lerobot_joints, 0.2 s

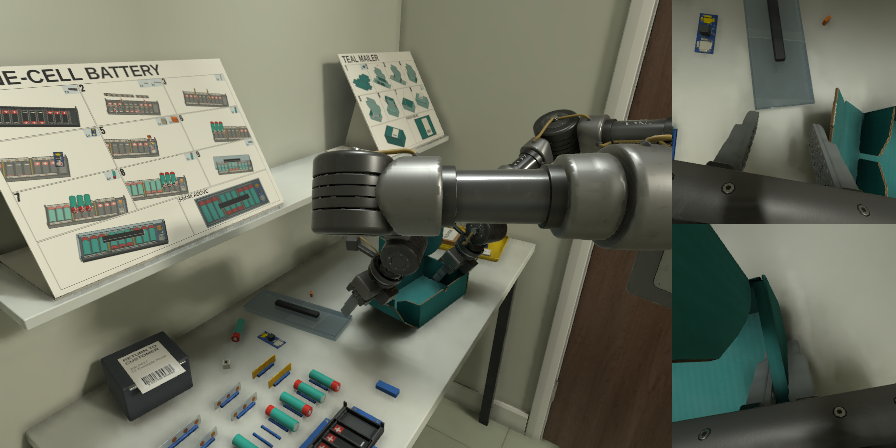R joints 83 2 -122 85 -51 -35 -12, 588 -33 21, 53 4 -85, 7 -100 0, 9. L joints 89 46 -116 114 -52 -42 -26, 555 309 93, 54 4 -84, 8 -100 0, 50. Torso joints 774. Base. Camera -9 839 613, 70 -59 -39, -64 -77 0
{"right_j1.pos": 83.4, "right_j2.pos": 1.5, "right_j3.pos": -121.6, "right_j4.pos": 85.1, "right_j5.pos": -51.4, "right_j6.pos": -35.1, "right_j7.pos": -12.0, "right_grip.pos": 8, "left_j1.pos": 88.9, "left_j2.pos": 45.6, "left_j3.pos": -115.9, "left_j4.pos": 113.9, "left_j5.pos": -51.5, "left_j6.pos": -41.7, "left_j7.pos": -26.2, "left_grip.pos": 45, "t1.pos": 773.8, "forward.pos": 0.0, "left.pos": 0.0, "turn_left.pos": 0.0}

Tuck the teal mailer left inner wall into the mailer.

{"right_j1.pos": 81.3, "right_j2.pos": 1.2, "right_j3.pos": -123.9, "right_j4.pos": 84.0, "right_j5.pos": -47.2, "right_j6.pos": -39.7, "right_j7.pos": -13.6, "right_grip.pos": 4, "left_j1.pos": 88.8, "left_j2.pos": 45.4, "left_j3.pos": -115.8, "left_j4.pos": 113.1, "left_j5.pos": -51.4, "left_j6.pos": -41.0, "left_j7.pos": -26.6, "left_grip.pos": 45, "t1.pos": 772.5, "forward.pos": 0.0, "left.pos": 0.0, "turn_left.pos": 0.0}
